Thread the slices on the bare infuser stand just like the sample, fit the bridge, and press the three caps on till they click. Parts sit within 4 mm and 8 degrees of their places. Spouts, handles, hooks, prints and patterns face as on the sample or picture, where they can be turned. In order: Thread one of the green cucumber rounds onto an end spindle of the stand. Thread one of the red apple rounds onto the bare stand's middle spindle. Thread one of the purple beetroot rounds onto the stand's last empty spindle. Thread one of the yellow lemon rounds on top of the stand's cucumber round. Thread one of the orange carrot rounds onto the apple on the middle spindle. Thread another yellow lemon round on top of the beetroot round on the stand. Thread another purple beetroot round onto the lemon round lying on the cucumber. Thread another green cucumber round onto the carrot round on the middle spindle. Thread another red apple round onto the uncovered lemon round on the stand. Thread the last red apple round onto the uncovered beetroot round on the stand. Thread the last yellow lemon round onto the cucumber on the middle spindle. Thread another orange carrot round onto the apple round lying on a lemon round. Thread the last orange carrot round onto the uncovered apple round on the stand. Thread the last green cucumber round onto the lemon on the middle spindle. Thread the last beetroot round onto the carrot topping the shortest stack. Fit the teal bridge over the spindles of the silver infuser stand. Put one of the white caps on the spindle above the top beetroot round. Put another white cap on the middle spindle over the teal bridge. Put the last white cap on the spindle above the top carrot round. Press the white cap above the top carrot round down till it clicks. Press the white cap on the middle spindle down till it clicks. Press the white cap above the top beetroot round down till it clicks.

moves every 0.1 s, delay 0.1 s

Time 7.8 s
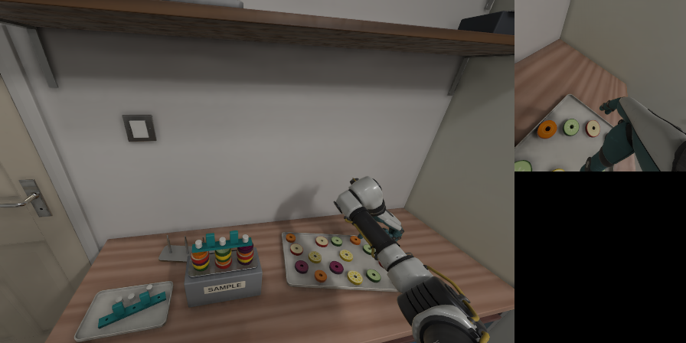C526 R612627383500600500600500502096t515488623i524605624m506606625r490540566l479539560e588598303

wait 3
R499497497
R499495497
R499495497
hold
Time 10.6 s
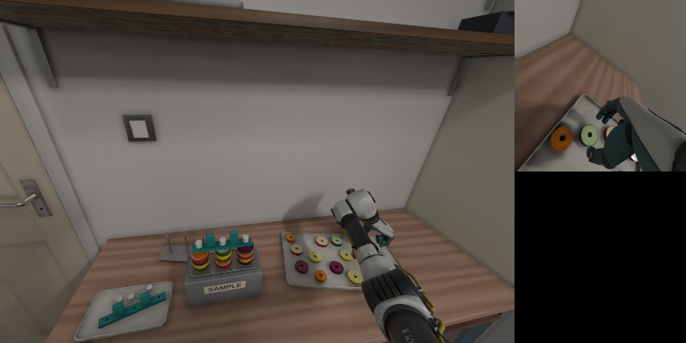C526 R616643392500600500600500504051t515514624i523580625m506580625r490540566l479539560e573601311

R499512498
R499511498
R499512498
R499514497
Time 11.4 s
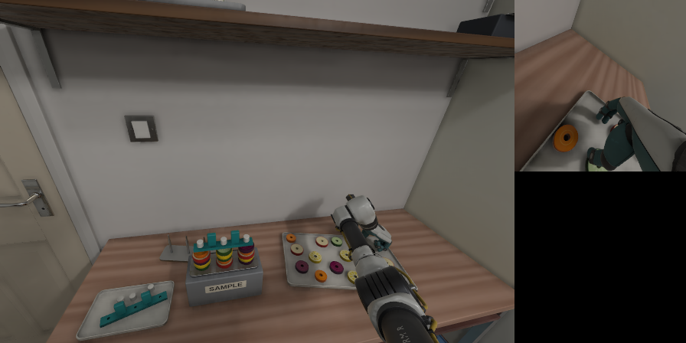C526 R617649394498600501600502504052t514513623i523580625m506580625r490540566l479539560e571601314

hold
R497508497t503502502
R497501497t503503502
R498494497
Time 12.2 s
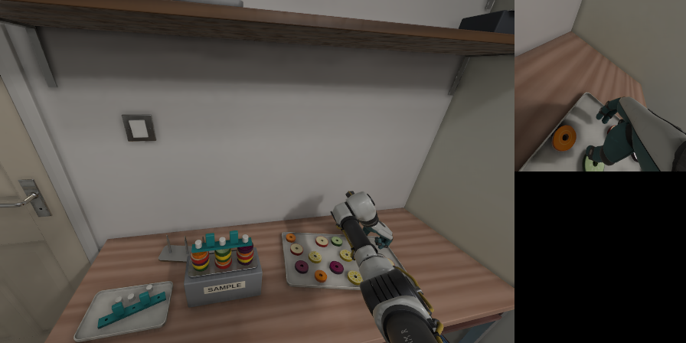C526 R616645392499600500600501506050t517515626i523580625m506580625r490540566l479539560e573602310

R488488489501484499500
R486494488500482500500
R485497488500481501500
R486497489500482501500
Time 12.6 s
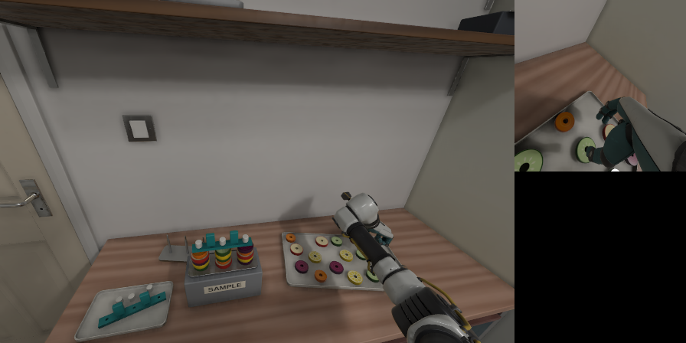C526 R611641389501600500596500528051t516514625i523580625m506580625r490540566l479539560e585603301

R487498489500483500500
R490498492500488500500
hold
R498498498500498501500
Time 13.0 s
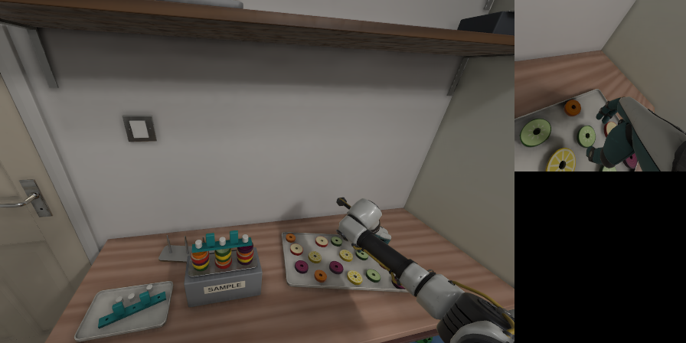C526 R606641386501600500589500546051t516514625i523580625m506580625r490540566l479539560e598595293

hold
hold
hold
R500506500
R499513501
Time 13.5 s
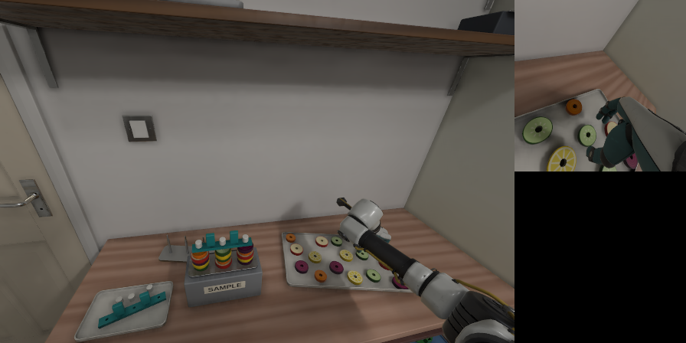C526 R606641385500600500588500547051t516514625i523580625m506580625r490540566l479539560e600593293

R498517501
R499513500
R499512498
R499512498
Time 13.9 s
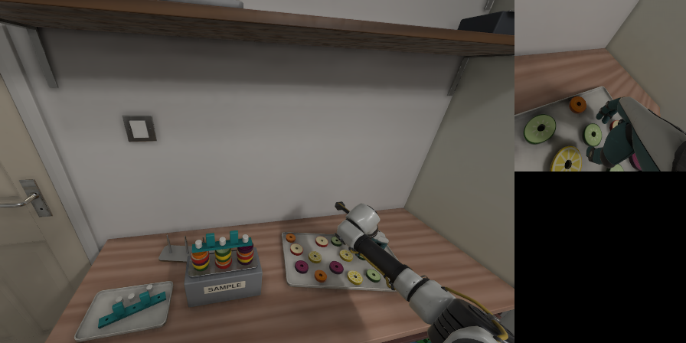C526 R606647386500600499588500547051t516514625i523580625m506580625r490540566l479539560e596600293

R499511498
R500509499
R500506498
Rt499500500
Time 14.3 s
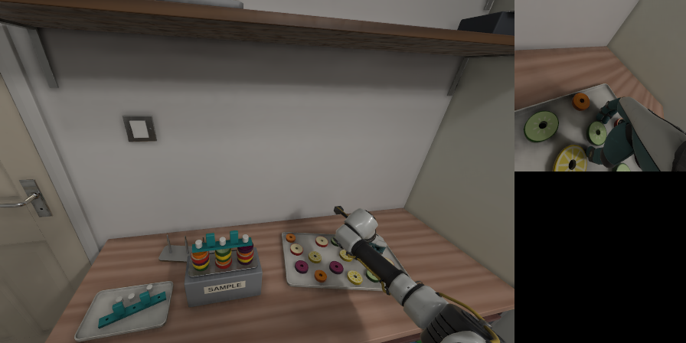C526 R606651387500600500588500547051t515514625i523580625m506580625r490540566l479539560e594603293

hold
Rm501500501
Ri501501501
R499504498t499505500i500496501m500496501
R499500498i500495500m500495500
R499499498t500505500i500494500
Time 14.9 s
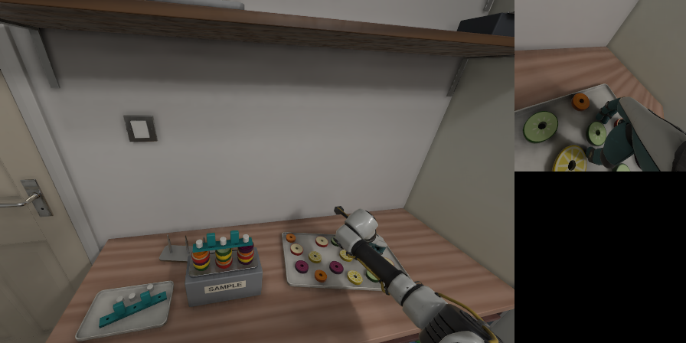C526 R606651387500600500588499547050t515513625i524579626m506579625r490540566l479539560e594603293

Rt500505500m500495500
Ri500494500m500495500
Rt500504500i500494500
R499495498t500499500i500494500m500501500
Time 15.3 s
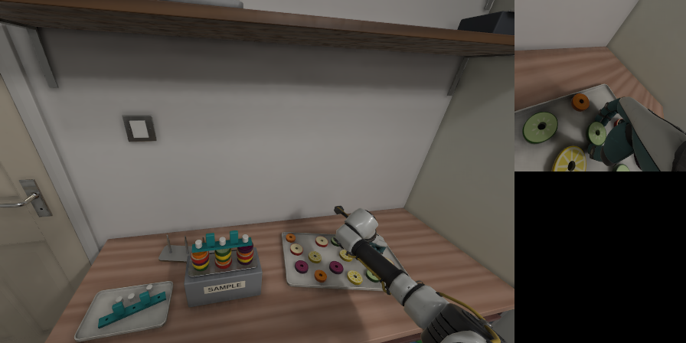C526 R606651386500600500588500547041t515518625i524575626m506574625r490540566l479539560e594603293

R499487498t500503499i500498499m500499499
R494476500500499500500t501508499i499498499m500497499r500500498l500500499
R485466501500497500500t501511498i499498499m500495499r500500497l501500497
R470466503500494500500t501508499m500497500
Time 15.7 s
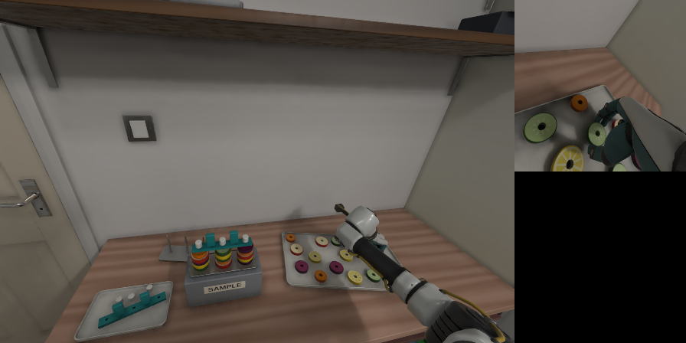C526 R605647386500600500588500547039t515519624i524572625m506573625r490540566l479539559e595600293

R454473503500490500500t501508499i500496499m500496499r500500497l501501497
R442482502500488500500t500507499r500500497l501500497
R438485501500486500500
R437485500500485501500r500500497l500500498
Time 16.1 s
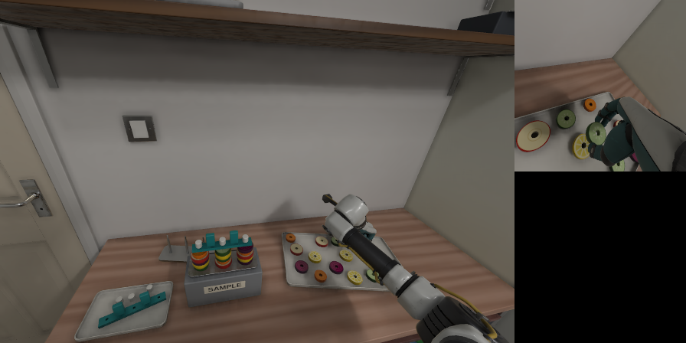C526 R591637388500600500583500556037t515520624i524572625m506572625r490540562l479539556e591603295

R438484499500485501500t500508499l500501498
R439484498500485500500r500501497
R439483497500485500500l500501498
R439483497500485500500
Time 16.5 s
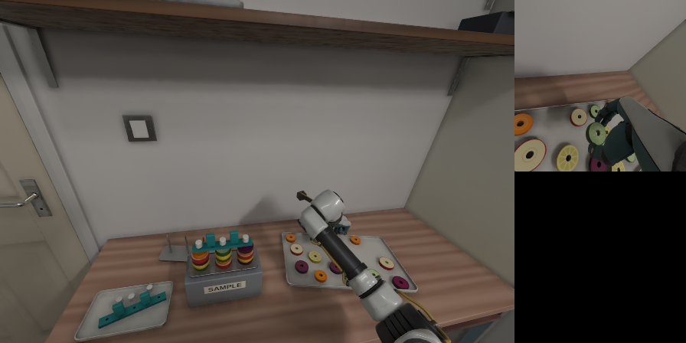C526 R567632387500600500570500571037t515520624i524572625m506572625r490540559l479540553e576613299

R439482498500485500500
R439482498500485500500r499501499l500501499
R439482498500486501500
R440483498500486501500
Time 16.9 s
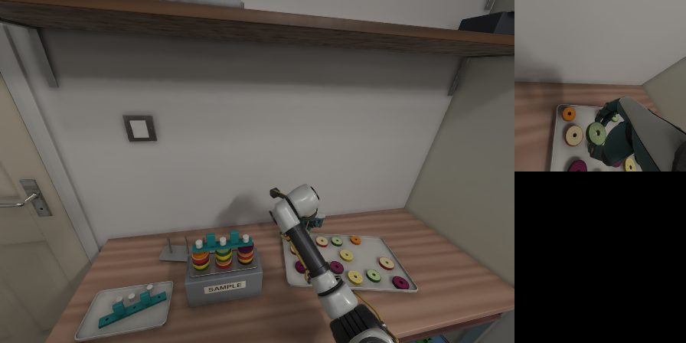C526 R544626387500600500555500584037t515520624i524572625m506572625r490541557l479541552e555620303

R439484498500486500500
R439485498500486500500
R438487498500486500500
R439488498500486500500
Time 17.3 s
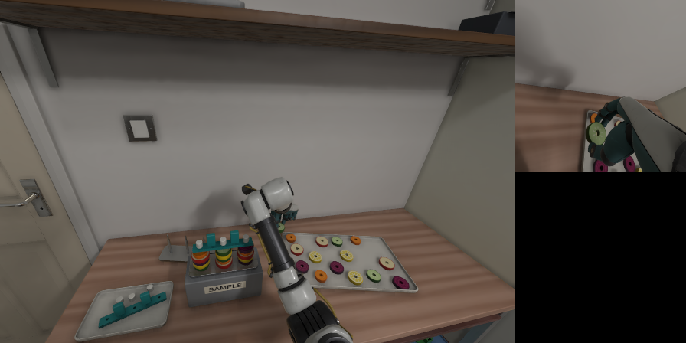C526 R521620387500600500539500592037t515520624i524572625m506572625r490542557l478541551e532621304

R437489499500485501500
R438490499501486501500
R438492499501486501500
R438494498500486500500
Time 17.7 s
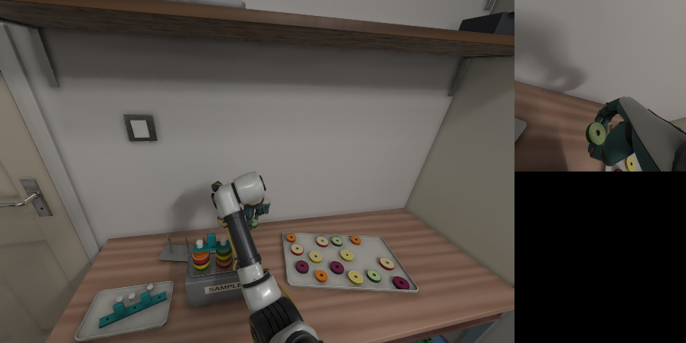C526 R498617387500600499521501598037t515520624i524572625m506572625r490542557l478541551e513616303

R437495499500486500500
R438498498500486500500
R438500498501486501500
R438502497501485501500
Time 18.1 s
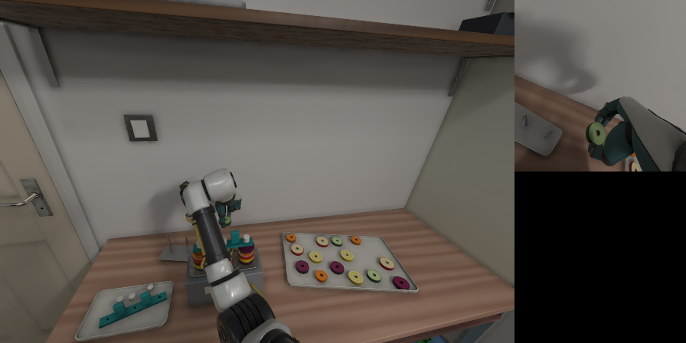C526 R475615387500600499502501600037t515520624i524572625m506572625r490542557l478541551e499610300

R438503497501485501500t500509499m500496499r500501499
R438506495500485500500t500510498i499495499m500495498
R438509494500485500500t500511498m500494498
R442511492501485501500
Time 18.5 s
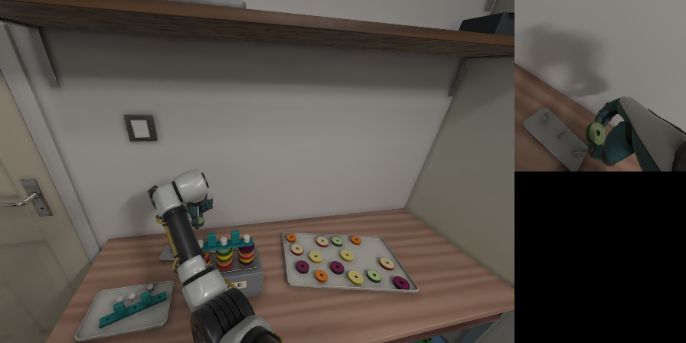C526 R451617386500600499483501599036t515520624i524572625m506572625r490542556l478541551e488602298

R448513491501486501500
R458512490501489501500
R471510490500492500500
R483506492
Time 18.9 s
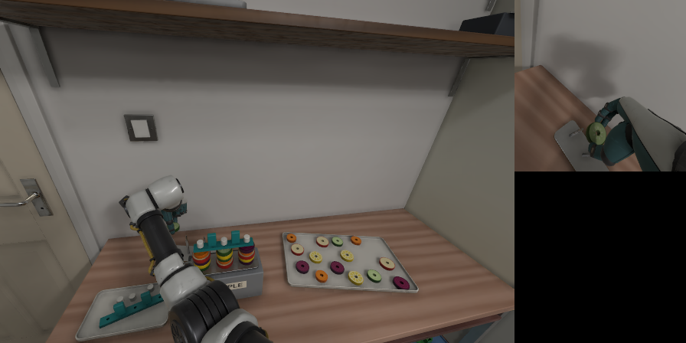C526 R431623383500600500465501594036t515521624i524571625m506572625r490542556l478541551e482595296

R493502495500498501500t500507499i500497500m500496499
R498499498r500501500
hold
hold
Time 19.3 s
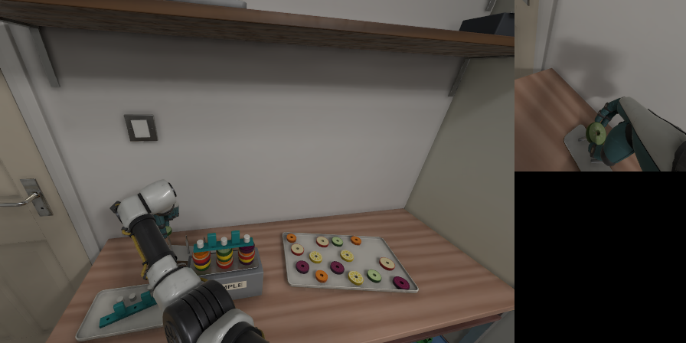C526 R427624381500600499461500592036t515521624i524572625m506572625r490542556l478541551e481594296

hold
hold
R501499499
hold
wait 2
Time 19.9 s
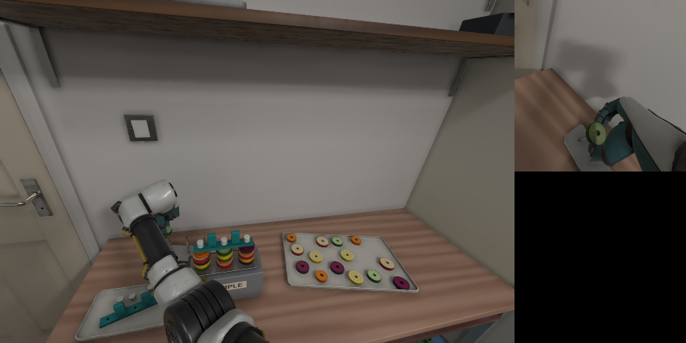C526 R427625382499600499461500592036t515520624i524572625m506572625r490543556l478542551e481594296

R501505501
R502512504
R502517504
R501515502
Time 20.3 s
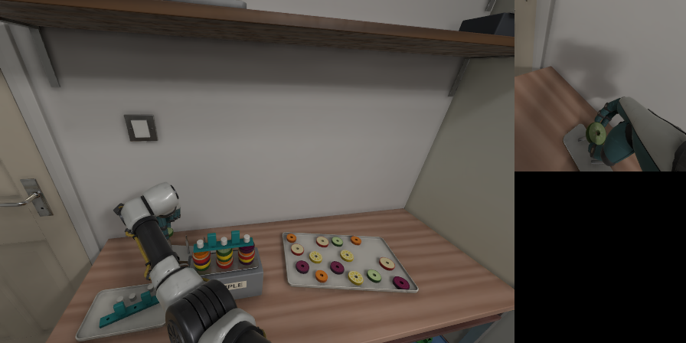C526 R427628383499600499461500592036t515520624i524572625m506572625r490543556l478542551e482595296

R500509499
R500503498
R500499498
hold
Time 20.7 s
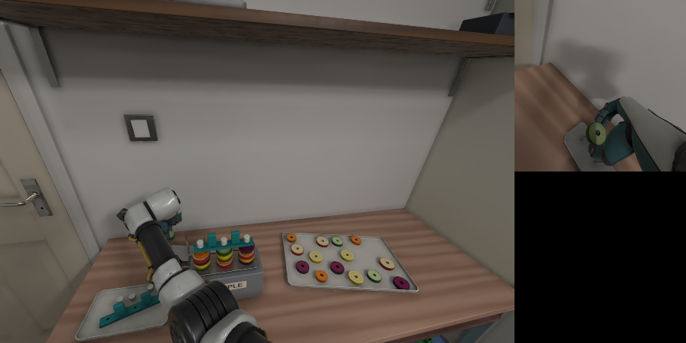C526 R428632383499600499462500592036t515520624i524572625m506572625r490543556l478542551e482596296

hold
R500501499t501511498i499495499m500494499
R500506499t501512498i499494499
R500511499t501514497i499493499m499492498
R500514498
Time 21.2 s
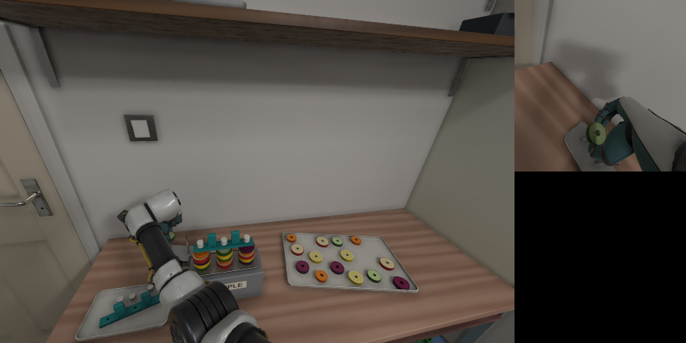C526 R427634383499600499461500592036t515521624i524571625m507572625r490543556l478542551e482596296

R500519498
R500526498m500493498
R500531499t501515497i499493499m500492498
R500531498t501517496i499492498m500491497
